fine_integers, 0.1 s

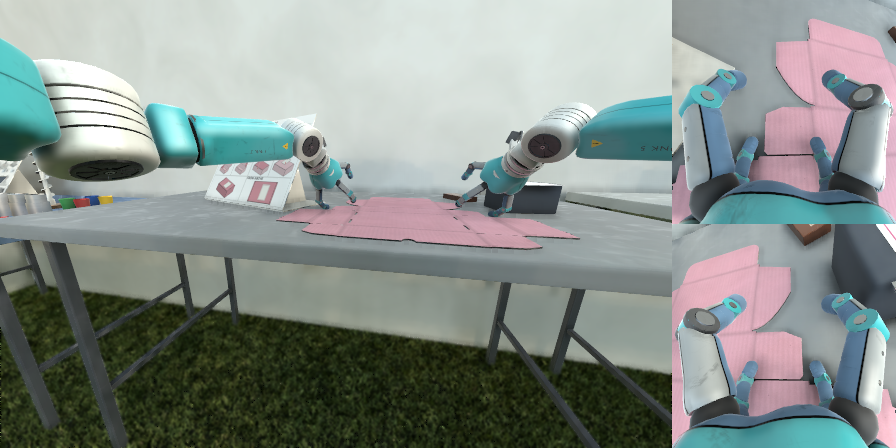R 779 -232 51, 83 12 -55, -43 -50 -76, 95, tips 0 -55 123, 54 0 123, 0 54 123, -54 0 123. L 800 124 51, 80 -22 -55, 37 -55 75, 96, tips 0 55 123, 54 0 123, 0 -54 123, -54 0 123. Base. Head 10 14. Camera 172 16 118, 95 17 -25, 18 -98 0
77880,-23207,5054,-20749,11137,-10301,9504,0,-5460,12320,5440,0,12298,0,5384,12313,-5439,0,12298,80034,12374,5071,21280,9654,9600,9585,0,5499,12316,5436,0,12300,0,-5425,12332,-5434,0,12300,0,0,0,1785,2506

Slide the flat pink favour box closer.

75913,-23059,5083,-20654,11051,-10232,9653,0,-5478,12317,5436,0,12275,0,5540,12305,-5436,0,12275,77953,12592,5095,21180,9776,9590,9934,0,5518,12313,5454,0,12356,0,-5794,12310,-5452,0,12356,0,0,1,1783,2506
